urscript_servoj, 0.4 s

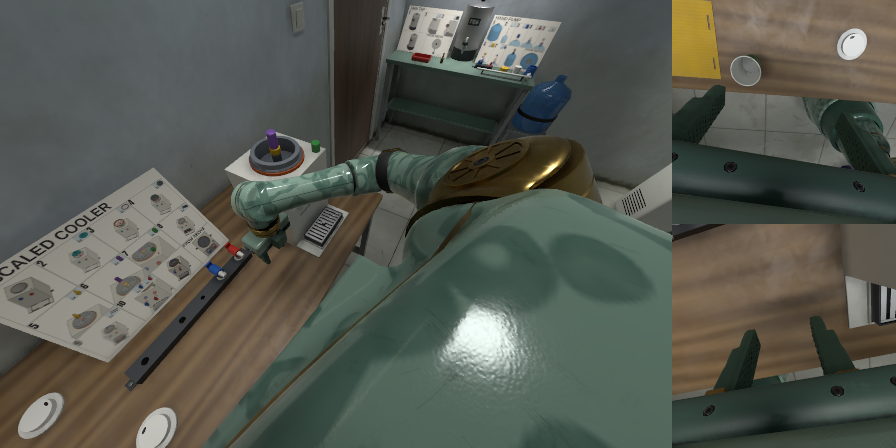R joints 47 43 -64 111 87 -109 87, 407 -197 140, 8 1 -100, 13 -99 0, 51. L joints 40 100 -33 130 130 -104 67, 301 415 347, 1 0 -100, 0 -100 0, 110. Torso joints 403. Base. Camera 89 -58 671, 36 -47 -80, -79 -61 0
servoj([0.8178, 0.7510, -1.1217, 1.9393, 1.5251, -1.9036, 1.5197]) # right
rq_move(137) # right
servoj([0.6894, 1.7444, -0.5801, 2.2665, 2.2742, -1.8200, 1.1650]) # left
rq_move(0) # left
set_torso([0.403])
set_base([0.000, 0.000, 0.0000])

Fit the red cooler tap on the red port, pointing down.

servoj([0.9518, 0.4711, -1.1224, 1.4784, 1.5509, -1.9067, 1.3380]) # right
servoj([0.6900, 1.7448, -0.5810, 2.2661, 2.2743, -1.8184, 1.1634]) # left
set_base([0.000, 0.000, -0.0003])
